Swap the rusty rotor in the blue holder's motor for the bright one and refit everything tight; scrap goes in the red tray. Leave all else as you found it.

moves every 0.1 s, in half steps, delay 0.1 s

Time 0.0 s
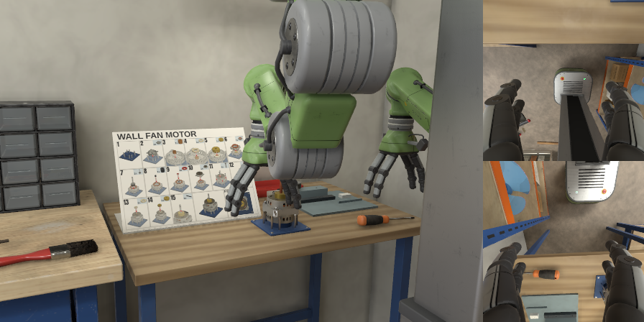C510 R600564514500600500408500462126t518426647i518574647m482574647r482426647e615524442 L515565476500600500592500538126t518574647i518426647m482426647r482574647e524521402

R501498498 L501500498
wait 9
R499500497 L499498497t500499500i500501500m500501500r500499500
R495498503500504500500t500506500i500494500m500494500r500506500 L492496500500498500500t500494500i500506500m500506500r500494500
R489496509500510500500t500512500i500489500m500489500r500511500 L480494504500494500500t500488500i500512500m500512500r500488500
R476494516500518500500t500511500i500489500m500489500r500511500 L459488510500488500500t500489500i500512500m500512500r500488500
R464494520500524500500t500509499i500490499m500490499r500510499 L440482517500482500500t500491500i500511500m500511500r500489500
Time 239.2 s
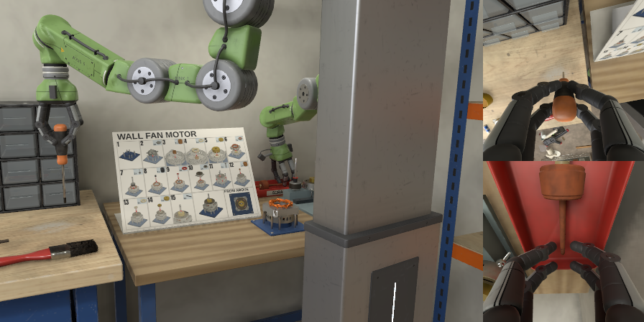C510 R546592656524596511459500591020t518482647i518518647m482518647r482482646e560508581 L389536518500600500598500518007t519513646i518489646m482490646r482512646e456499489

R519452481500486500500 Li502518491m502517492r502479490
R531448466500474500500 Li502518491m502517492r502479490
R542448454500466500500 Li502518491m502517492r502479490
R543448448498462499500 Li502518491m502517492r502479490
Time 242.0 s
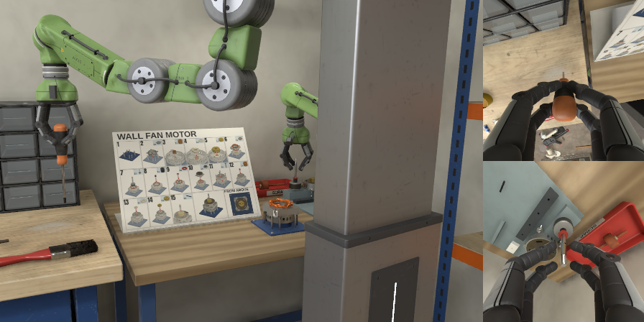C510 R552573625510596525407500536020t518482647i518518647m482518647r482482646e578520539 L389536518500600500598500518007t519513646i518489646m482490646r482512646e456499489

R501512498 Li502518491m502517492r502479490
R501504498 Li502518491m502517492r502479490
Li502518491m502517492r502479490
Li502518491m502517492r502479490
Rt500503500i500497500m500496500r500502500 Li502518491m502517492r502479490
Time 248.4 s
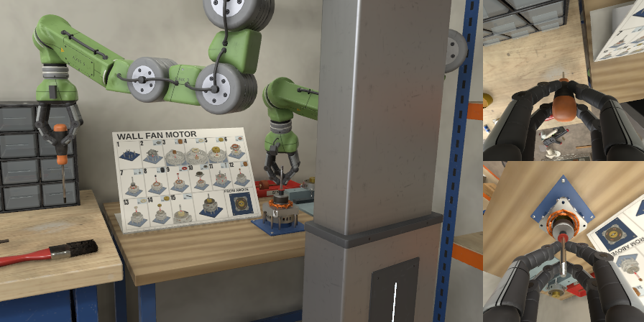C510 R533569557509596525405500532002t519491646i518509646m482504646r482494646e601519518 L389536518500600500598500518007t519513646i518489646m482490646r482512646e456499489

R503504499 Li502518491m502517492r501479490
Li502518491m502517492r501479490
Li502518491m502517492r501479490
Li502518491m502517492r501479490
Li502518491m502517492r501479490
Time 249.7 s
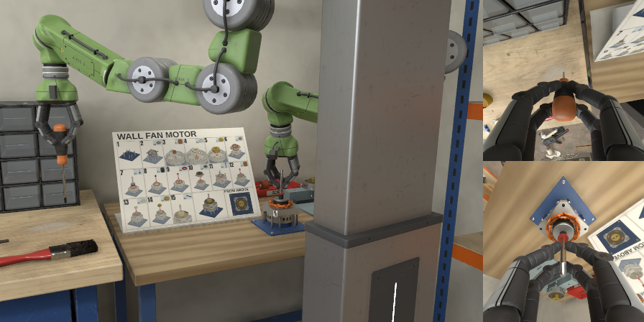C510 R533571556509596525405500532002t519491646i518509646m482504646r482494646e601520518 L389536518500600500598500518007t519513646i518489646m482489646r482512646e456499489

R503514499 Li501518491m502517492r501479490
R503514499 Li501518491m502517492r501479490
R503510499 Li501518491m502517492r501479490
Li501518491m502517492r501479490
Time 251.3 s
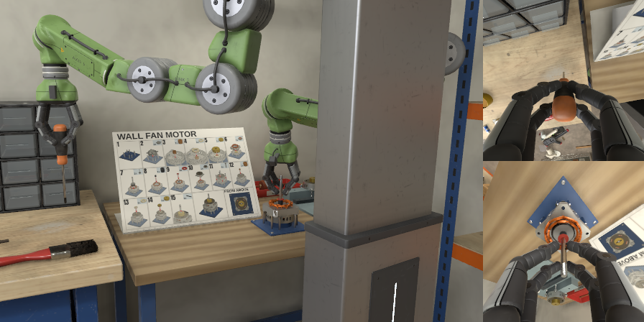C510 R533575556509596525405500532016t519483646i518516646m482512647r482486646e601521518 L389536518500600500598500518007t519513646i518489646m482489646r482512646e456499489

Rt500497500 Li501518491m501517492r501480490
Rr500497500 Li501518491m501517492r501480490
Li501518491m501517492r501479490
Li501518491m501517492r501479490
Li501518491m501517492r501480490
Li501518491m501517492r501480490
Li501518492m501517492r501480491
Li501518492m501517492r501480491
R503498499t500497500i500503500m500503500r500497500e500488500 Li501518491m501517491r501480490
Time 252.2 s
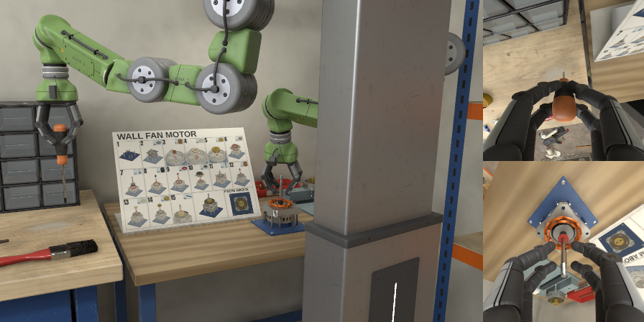C510 R533575556509596525405500532024t519481647i518520647m482520647r482480647e601521518 L389536518500600500598500518007t519513646i518489646m482489646r482512646e456499489

R503488499t500491500i500508500m500509500r500492500e500490500 Li501518491m501517492r501479490e500496500
R503474499t500486500i500513500m500514500r500487500e497492501 Li501518491m501517492r501479490
R503450499t500484500i500517500m500517500r500483500e495490502 Li501518492m501517492r501479490
R504430502500498500500t500483500i500518500m500518500r500482500 Li501518492m501517492r501479490
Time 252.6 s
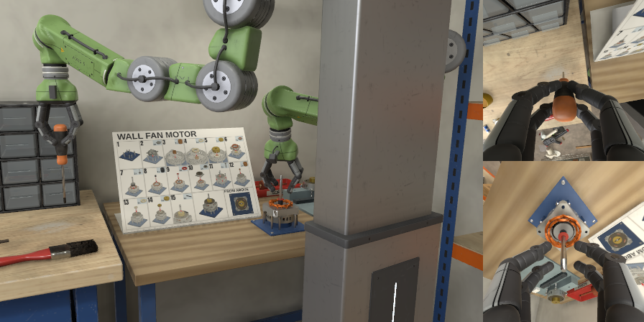C510 R533571556509596525405500532044t519469647i518529647m482530647r482471647e601519518 L389536518500600500598500518007t519513646i518489646m482490646r482512646e456498489

R506438510499488497500t500483500i500519500m500518500r500481500 Li501518492m501517492r501479490
R511458522497478496500t500486500i500514500m500514500r500485500 Li501518491m501517492r501479490
R515482532497470496500i500509500 Li501518491m501517492r501479490
R516498538497464496500 Li501518491m501517492r501479490
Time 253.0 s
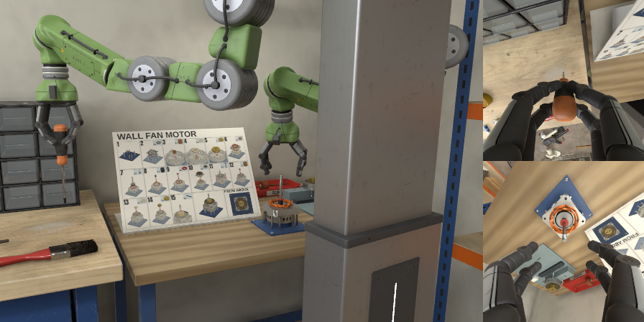C510 R534560559507597525402501521084t519450647i518549647m482549647r482450647e600517517 L389536518500600500598500518007t519513646i518489646m482490646r482512646e456498489

R517506540497460496500 Li501518492m501517492r501479490
R517508540496460495500 Li501518492m501517492r501479490
R518506539496460495500 Li501518492m501517492r501479490
R518506539497462496500 Li501518491m501517492r501479490
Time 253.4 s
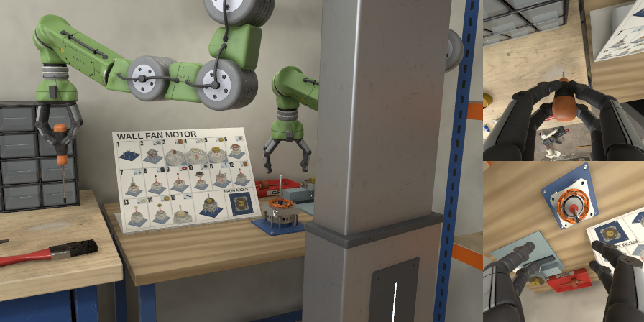C510 R537561568503597523400505492088t519448647i518552647m482551647r482448647e599521514 L389536518500600500598500518007t519513646i518489646m482490646r482512646e456498489

R518508539498462495500 Li501518491m501517492r501479490
R514506543498460495500 Li501518491m502517492r501479490
R501506559497460496500 Li501518492m502517492r501479490
R486506574497460496500 Li501518492m502517492r501479490
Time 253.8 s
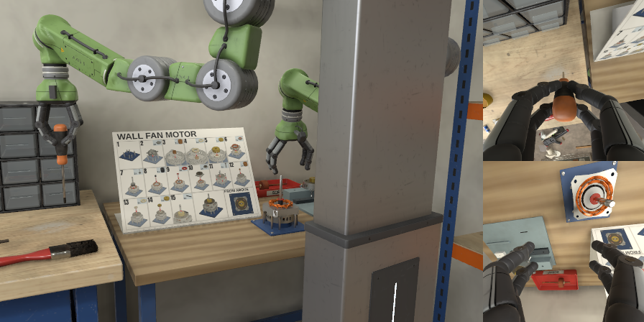C510 R540563577499598521407507464088t519448647i518552647m482551647r482448647e593524515 L389536518500600500598500518007t519513646i518489646m482490646r482512646e456498489

R482506583496460495500 Li501518492m502517492r501479490
R485506587497460496500 Li502518491m502517492r501479490
R492506586497460496500 Li502518491m502517492r501479490
R500506579498460495500 Li502518491m502517492r501479490
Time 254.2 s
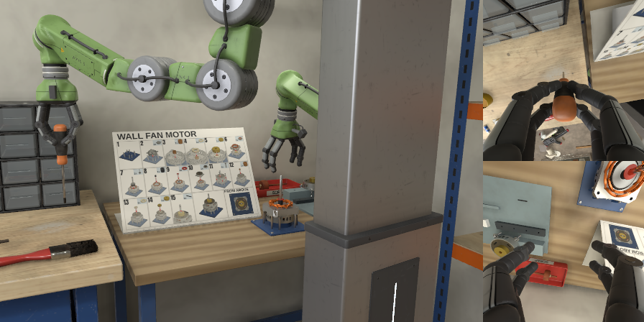C510 R536565595497599517422508438088t519448647i518552647m482551647r482448647e581526527 L389536518500600500598500518007t519513646i518489646m482490646r482512646e456498489

R512506565498462495500 Li502518492m502517492r501479490
R522506549497462496500 Li502518492m502517492r501479490
R532506530497460496500 Li502518492m502517492r501479490
R539506516497460496500 Li502518491m502517492r501479490
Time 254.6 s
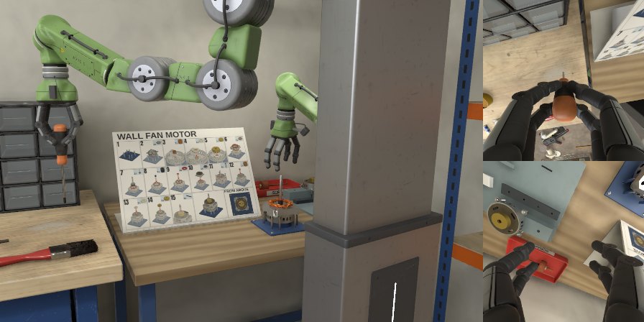C510 R538566608496599513444508418088t519448647i518552647m482551647r482448647e578527536 L389536518500600500598500518007t519513646i518489646m482490646r482512646e456498489

R542506506497460496500 Li502518491m502517492r501479490
R538506504497462496500 Li502518491m502517492r501479490
R538508501497462496500 Li502518491m502517492r501479490
R535508502497460496500 Li502518492m502517492r501479490
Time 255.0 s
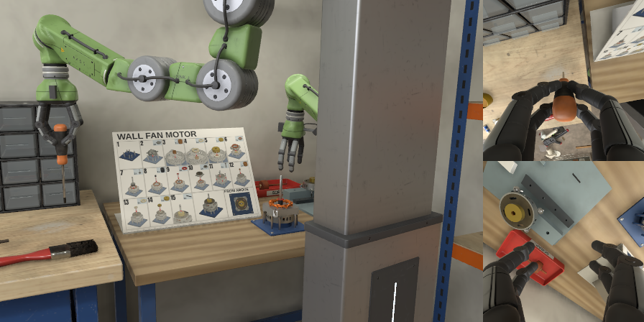C510 R546568610495599509470507405088t519448647i518552647m482551647r482448647e579528536 L389536518500600500598500518007t519513646i518489646m482490646r482512646e456498489

R533506506497460494500 Li502517492m502517492r501479490
R529506508497462494500 Li502518492m502517492r501479490
R523506521496462495500 Li502518491m502517492r501479490
R518506534497460496500 Li502518491m502517492r501479490
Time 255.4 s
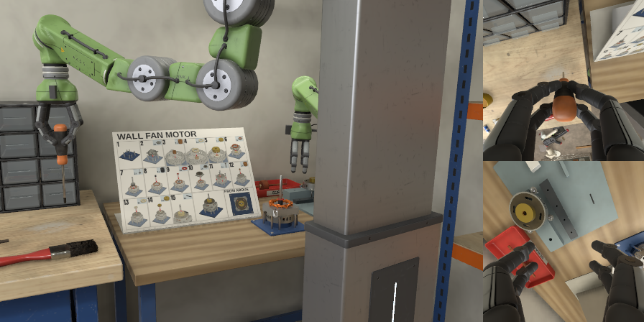C510 R553570611497600505499505400088t519448647i518552647m482551647r482448647e579528539 L389536518500600500598500518007t519513646i518489646m482490646r482512646e456498489

R517506540497460496500 Li502518491m502517492r501479490
R516506540497462496500 Li502518492m502517492r501479490
R514506534497466496500 Li502517492m502517492r501479490
R513506527497470496500 Li502517491m502517492r501479490
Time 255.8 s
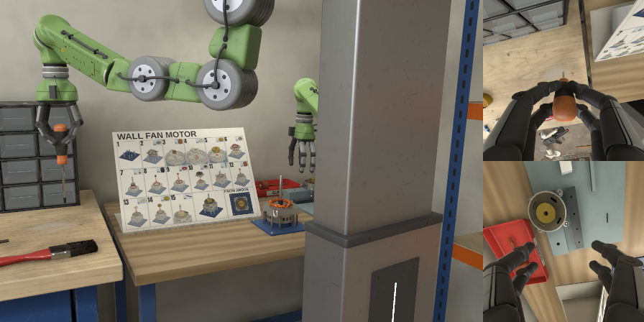C510 R556571620498600501528502404088t519448647i518552647m482551647r482448647e578528548 L389536518500600500598500518007t519513646i518489646m482490646r482512646e456498489

R510502519499478497500 Li502518491m502517492r501479490
R507500513501488498500 Li502518491m502517492r501479490
Re498508512 Li502517492m502517492r501479490
R502498501500498500500 Li502517492m502517492r501479490
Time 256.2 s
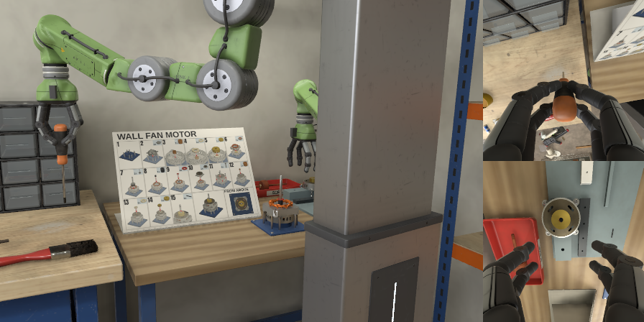C510 R557572624500600500541500409088t519448647i518552647m482551647r482448647e577528552 L389536518500600500598500518007t519513646i518489646m482490646r482512646e456498489

Li502517492m502517492r501479490
R503498499 Li502517492m502517492r501479490
R504500500 Li502517492m502517492r501479490
R512508504 Li502517492m502517492r501479490
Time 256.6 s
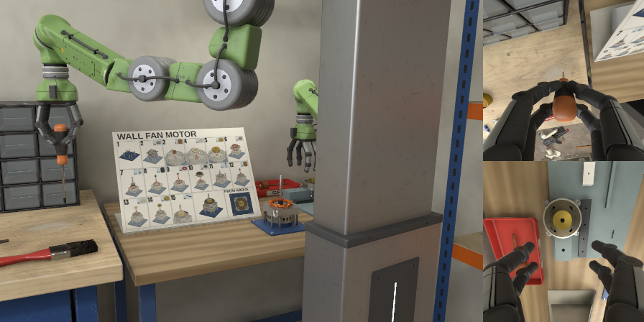C510 R557572624500600500542500409088t519448647i518552647m482551647r482448647e577528552 L389536518500600500598500518007t519513646i518489646m482490646r482512646e456498489

R520520508 Li502517492m502517492r501479490
R538536518 Li502517492m502517492r502479490
R551550524 Li502517492m502517492r502479490
R545554521 Li502517492m502517492r502479490
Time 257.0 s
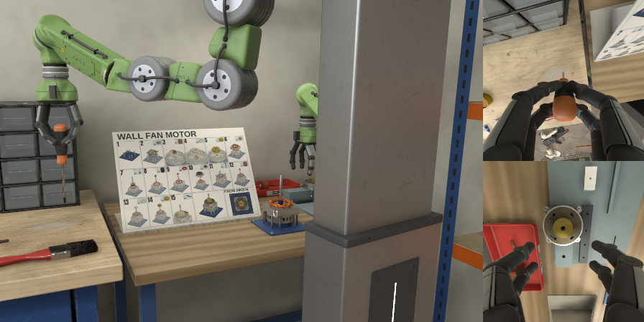C510 R563578627500600499542500409088t519448647i518552647m482551647r482448647e579530553 L389536518500600500598500518007t519513646i518489646m482490646r482512646e456498489

R534548513 Li502517492m502517492r502479490
R520538506 Li502517492m502517492r502479490
R508526502 Li502517492m502517492r502479490
R503512499 Li502517492m502517492r502479490
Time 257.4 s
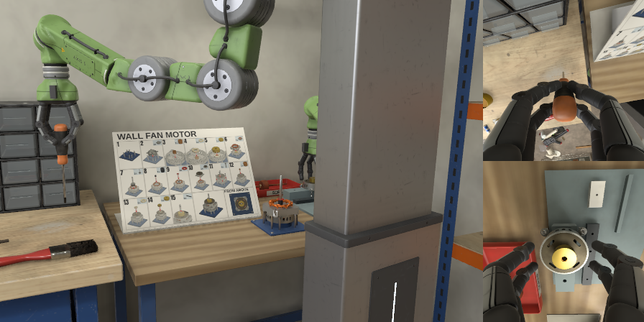C510 R569588630500600499542499409088t519448647i518552647m482551647r482448647e580532554 L389536518500600500598500518007t519513646i518489646m482490646r482512646e456498489

R503502499 Li502517492m502517492r502479490
Li502517492m502517492r502479490
Li502517492m502517492r502479490
Rt500506500i500498500m500499500r500502500 Li502517492m502517493r502479490
Rt500508500i500496500m500496500r500504500 Li502517492m502517493r502479490
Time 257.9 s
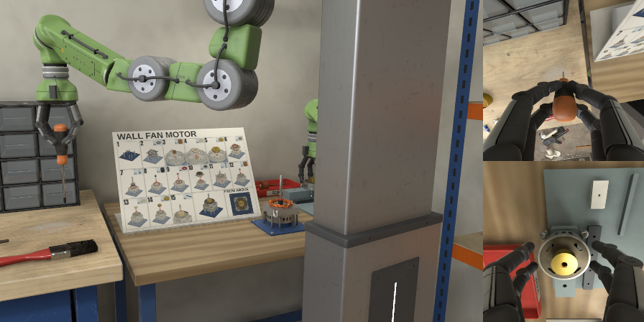C510 R569589630500600500542500409087t519449647i518552647m482551647r482448647e580532554 L389536518500600500598500518007t519513646i518489646m482490646r482512646e456498489

Rr500504500 Li502517492m502517492r502479490
Rt500502500i500496500m500496500r500505500 Li502517492m502517492r502479490
Ri500496500m500496500r500505500 Li502517492m502517492r502479490
Ri500496500m500496500r500505500 Li502517492m502517492r502479490
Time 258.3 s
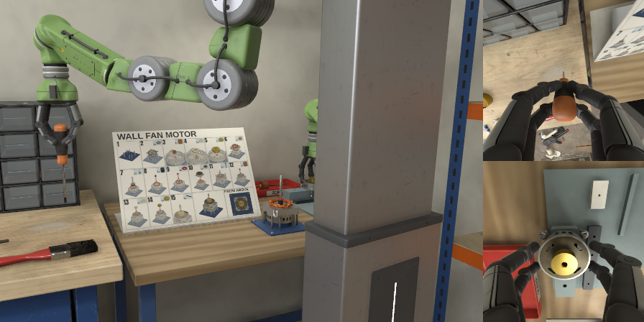C510 R569589630500600500542500409076t519455647i518547647m482547647r482454647e580532554 L389536518500600500598500518007t519513646i518489646m482490646r482512646e456498489

Rt500501500i500495500m500496500r500505500 Li502517492m502517492r502479490
Rt500502500i500496500m500496500r500505500 Li502517492m502517492r502479490
Rt500503500i500495500m500496500r500505500 Li502517492m502517492r502479490
Rt500504500i500501500m500501500r500500499 Li502517492m502517492r502479490
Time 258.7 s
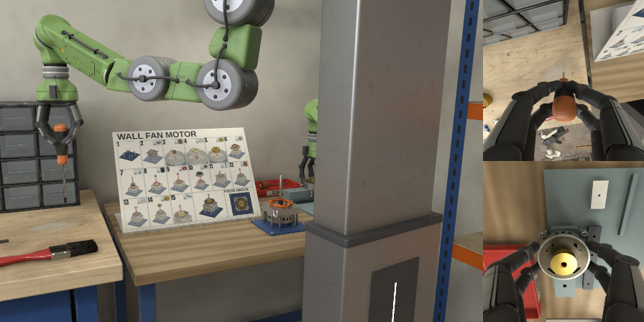C510 R569589630500600500542500409071t519456647i518544647m482544647r482457647e580532554 L389536518500600500598500518007t519513646i518489646m482490646r482512646e456498489

Rt500505500i500501500r500499500 Li502517492m502517492r502479490
Rt500501500i500498500m500499500r500502500 Li502517492m502517492r502479490
Rt500511498i500480497m500481497r500518498 Li502517492m502517492r502479490
Rt500522496i500464492m500464492r500534493 Li502517492m502517492r502479490
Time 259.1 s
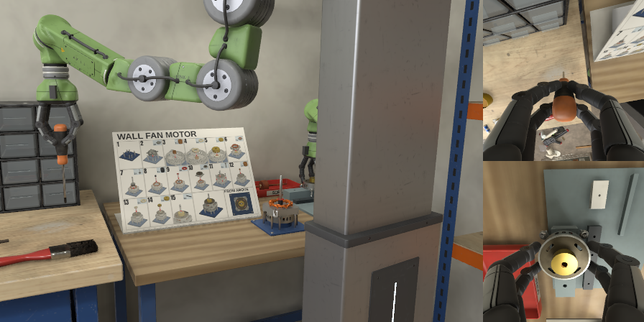C510 R569589630500600500542500409068t519459647i518543647m482543647r482458647e580532554 L389536518500600500598500518007t519513646i518489646m482490646r482512646e456498489

Rt500530492i500455486m500455486r500544486 Li502517492m502517492r502479490
R501498498i500458487m500457487 Li502517492m502517492r502479490
Li502517492m502517492r502479490
Li502517492m502517492r502479490
Ri500458487 Li502517492m502517492r502479490
Li502517492m502517492r502479490
R501492498 Li502517492m502517492r502479490
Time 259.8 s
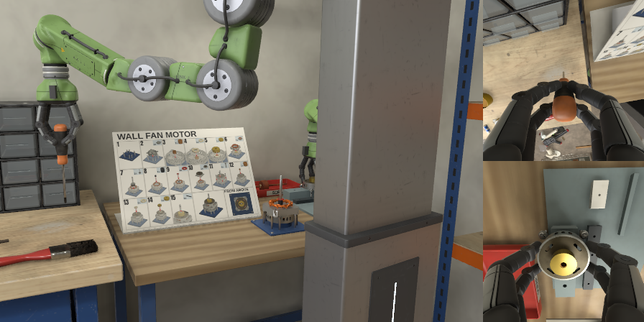C510 R569589630500600500542500409064t520460646i518540646m482541646r482459646e580532554 L389536518500600500598500518007t519513646i518489646m482490646r482512646e456498489

R501486498 Li502517492m502517492r502479490
R503478499 Li502517492m502517492r502479490
R503468499 Li502517492m502517492r502479490
R501450498 Li502517492m502517492r502479490
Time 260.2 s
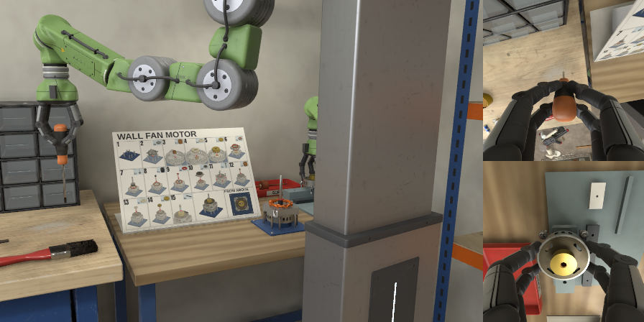C510 R569584630500600500542500409064t520460646i518540646m482541646r482459646e580532554 L389536518500600500598500518007t519513646i518489646m482490646r482512646e456498489

R501434498 Li502517492m502517492r502479490
R501414498 Li502517492m502517492r502479490
R500398496 Li502517492m502517492r502479490
R497394485 Li502517492m502517492r502479490
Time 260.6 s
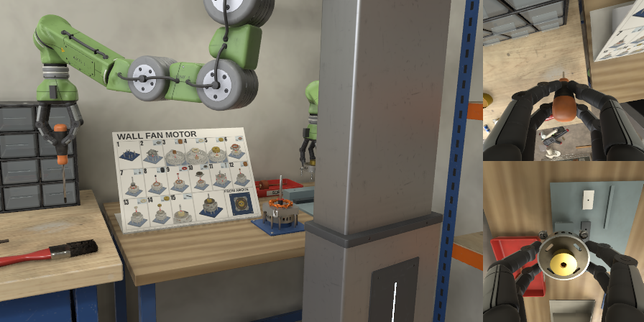C510 R569567630500600500542501409064t520460646i518540646m482541646r482459646e580526556 L389536518500600500598500518007t519513646i518489646m482490646r482512646e456498489

R487400469 Li502517492m502517492r502479490
R473426439 Li502517492m502517492r502479490
R461454414 Li502517492m502517492r502479490
R449480406 Li502517492m502517492r502479490
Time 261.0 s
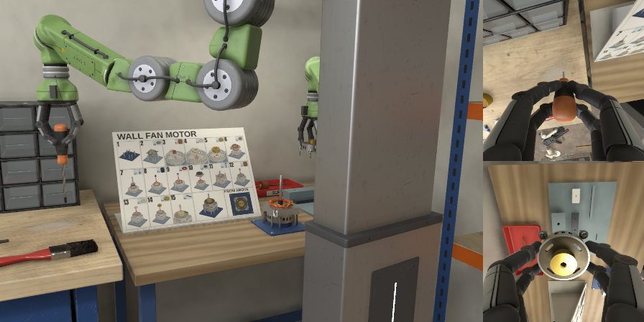C510 R563551618500600501542501409064t520460646i518540646m482541646r482459646e579517547 L389536518500600500598500518007t519513646i518489646m482490646r482512646e456498489

R439492412 Li502517492m502517492r502479490
R421500430 Li502517492m502517492r502479490
R410502444 Li502517492m502517492r502479490
R414502440 Li502517493m502517492r502479490
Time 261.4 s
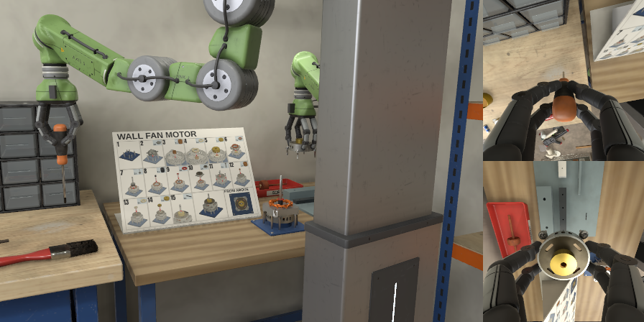C510 R547550603500600501542501409064t520460646i518540646m482541646r482459646e578515537 L389536518500600500598500518007t519513646i518489646m482490646r482512646e456498489

R433500425 Li502517493m502517492r502479490
R464500405 Li502517492m502517492r502479490
R489500391t498528493i501458487m501458487r501543486 Li502517492m502517492r502479490
R506500384i501458487m501458487r501543486 Li502517492m502517492r502479490
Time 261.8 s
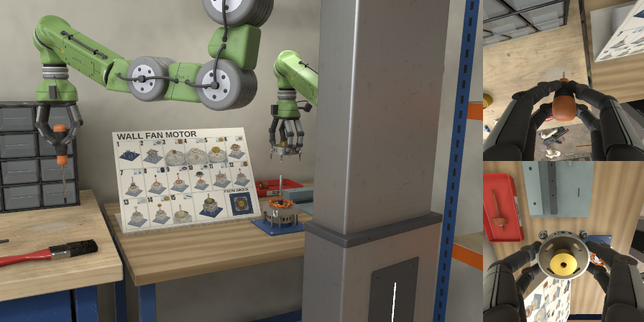C510 R538550584500600501542501409064t520460646i518540646m482541646r482459646e582514526 L389536518500600500598500518007t519513646i518489646m482489646r482512646e456498489

R512500385i501458487m501458487r501543486 Li502517492m502517492r502479490
R495502392i501458487m501458487r501543486e552496457 Li502517492m502517492r502479490
R475504399i501458487m501458487r501543486e539506482 Li502517492m502517492r502479490e499498502
R468514414i501458487m501458488r501543487 Li502517492m502517492r502479490
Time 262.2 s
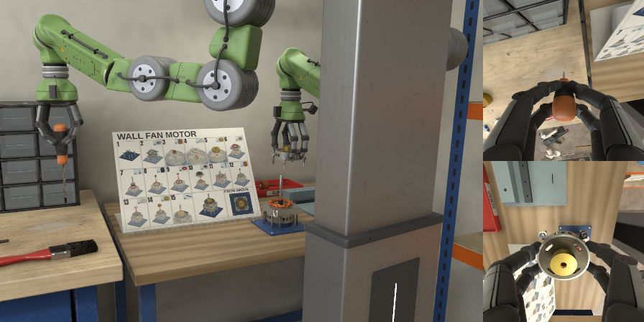C510 R536550561500600501542501409064t519460646i518540646m482541646r482459646e593514516 L389536518500600500598500518007t519513646i518489646m482489646r482512646e456498489

R472524432i501458487m501458488r501543487 Li502517492m502517492r502479490
R484528458i501458487m501458487r501543486 Li502517492m502517492r502479490
R496524482i501458487m501458487r501543486 Li502517492m502517492r502479490
R501514494i501458487m501458487r501543486 Li502517492m502517492r502479490
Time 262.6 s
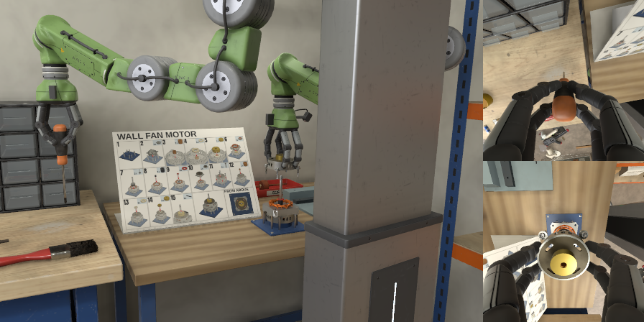C510 R531556552500600500542500409064t519460646i518540646m482541646r482459646e596516517 L389536518500600500598500518007t519513646i518489646m482489646r482512646e456498489

Ri501458487m501458487r501543486 Li502517492m502517492r502479490
R503500499i501458487m501458487r501543486 Li502517492m502517492r502479490
Ri501458487m501458487r501543486 Li502517492m502518492r502479490
Ri501458487m501458487r501543486 Li502517492m502518492r502479490
Ri501458487m502458487r501543486 Li502517492m502517492r502479490
R503506499i502458487m502458487r501543486 Li502517492m502517492r502479490
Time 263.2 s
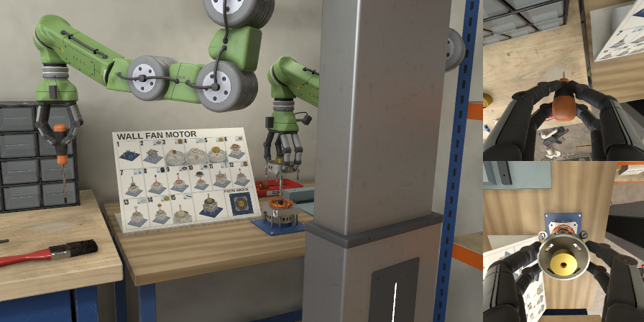C510 R532557552500600500542500409064t519460646i518540646m482541646r482459646e596517517 L389536518500600500598500518007t519513646i518489646m482490646r482512646e456498489

R503518499i502458487m502458487r502543486 Li502517491m502518491r502479490
R502532501i502458487m502458487r502543486 Li502517491m502518491r502479490
R504540502i502458487m502458487r502543486 Li502517492m502517491r502479490
R502534501i502458487m502458487r502543486 Li502517492m502517492r502479490
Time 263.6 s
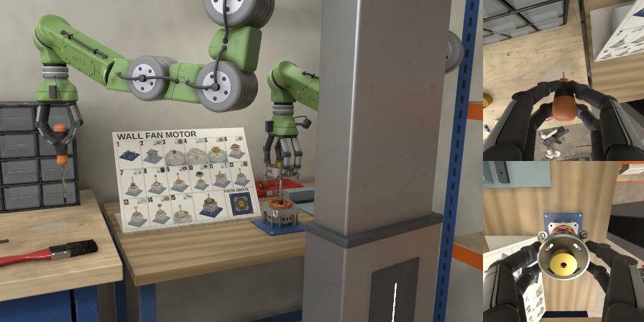C510 R531562552500600500542500409064t519460646i518540646m482541646r482459646e597521516 L389536518500600500598500518007t519513646i518489646m482490646r482512646e456498489

R502520501i502458487m502458487r502543486 Li502517492m502517492r502479490
R503512499i502458487m502458487r502543486 Li502517492m502517492r502479490
R504508497i502458487m502458487r502543486 Li502517492m502517492r502479490
R503504499i502458487m502458487r502543486 Li502517492m502517492r502479490
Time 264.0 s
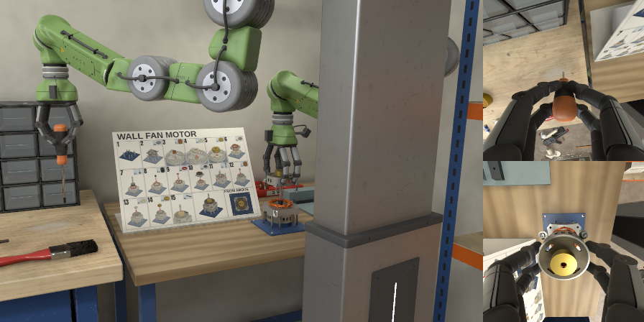C510 R531566552500600500542500409064t519460646i518540646m482541646r482459646e597523516 L389536518500600500598500518007t519513646i518489646m482490646r482512646e456498489

R503504499i502458487m502458487r502543486 Li502517492m502517492r502479490
Ri502458487m502458487r502543486 Li502517492m502517492r502479490
Ri502458487m502458487r502543486 Li502517492m502517492r502479490
Ri502458487m502458488r502543486 Li502517492m502517492r502479490
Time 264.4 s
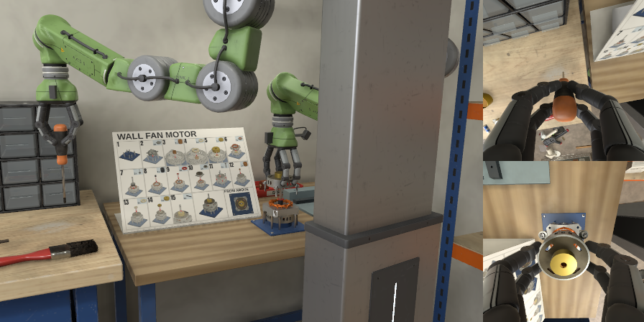C510 R531567552500600500542500409064t519460646i518540646m482541646r482459646e597523516 L389536518500600500598500518007t519513646i518489646m482490646r482512646e456498489

Ri502458487m502458488r502543486 Li502517492m502517492r502479490
Ri502458487m502458487r502543486 Li502517492m502517492r502479490
R503504499i502458487m502458487r502543486 Li502517492m502517492r502479490
R503510499i502458487m502458487r502543486 Li502517492m502517492r502479490
R503514499i502458487m502458488r502543486 Li502517492m502517492r502479490
R503518499i502458487m502458488r502543486 Li502517492m502517492r502479490
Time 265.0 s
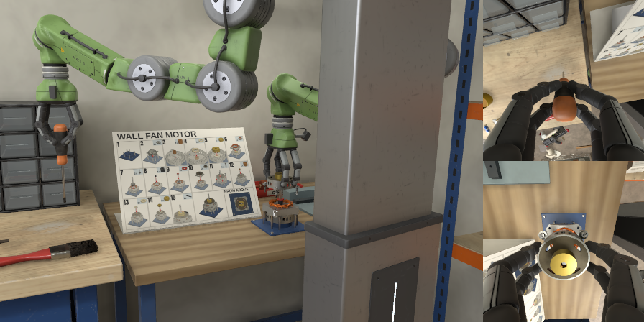C510 R531569552500600500542500409064t519460646i518540646m482541646r482459646e597524516 L389536518500600500598500518007t519513646i518489646m482490646r482512646e456498489

R503520499i502458487m502458488r502543486 Li502517492m502517492r502479490
R504522497i502458487m502458487r502543486 Li502517492m502517492r502479490
R504520497i502458487m502458487r502543486 Li502517492m502517492r502479490
R503516499i502458487m502458488r502543486 Li502517492m502517492r502479490
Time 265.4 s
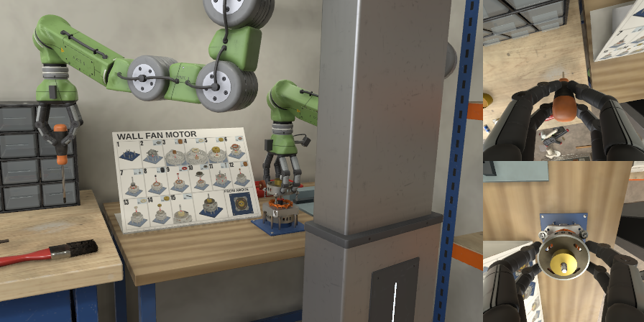C510 R531574552500600500542500409064t519460646i518540646m482541646r482459646e598526516 L389536518500600500598500518007t519513646i518489646m482490646r482512646e456498489

R503508499i502458487m502458488r502543486 Li502517492m502517492r502479490
Ri502458487m502458488r502543486 Li502517492m502517492r502479490
Ri502458487m502458488r502543486 Li502517492m502517492r502479490
Ri502458487m502458488r502543486 Li502517492m502517492r502479490
R503500499i502458487m502458488r502543486 Li502517492m502517492r502479490
R503502499i502458487m502458488r502543486 Li502517492m502517492r502479490
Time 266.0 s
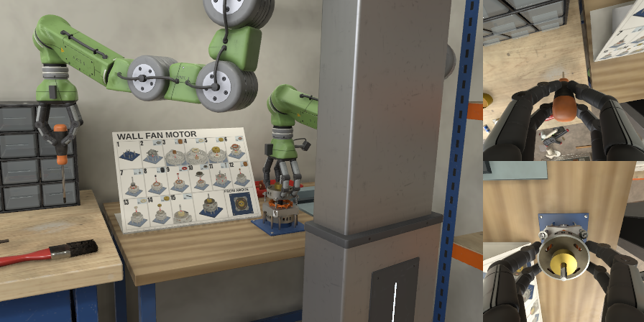C510 R531575552500600500542500409064t519460646i518540646m482541646r482459646e598526515 L389536518500600500598500518007t519513646i518489646m482490646r482512646e456498489

R504504497500502500500i502458487m502458488r502543486 Li502517492m502517492r502479490
Ri502458487m502458488r502543486 Li502517492m502517492r502479490
Ri502458487m502458488r502543486 Li502517492m502517492r502479490
Ri502458487m502458488r502543486 Li502517493m502517492r502479490
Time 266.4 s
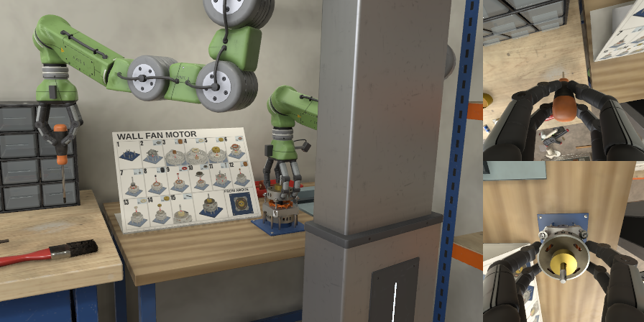C510 R532576552500600500541500409064t519460646i518540646m482541646r482459646e598526515 L389536518500600500598500518007t519513646i518489646m482490646r482512646e456498489

Ri502458487m502458488r502543486 Li502517493m502517492r502479490
Ri502458487m502458488r502543486 Li502517492m502517492r502479490
R503502499i502458487m502458488r502543486 Li502517492m502517492r502479490
R503506499i502458487m502458488r502543486 Li502517492m502517492r502479490
R503506499i502458487m502458488r502543486 Li502517492m502517492r502479490
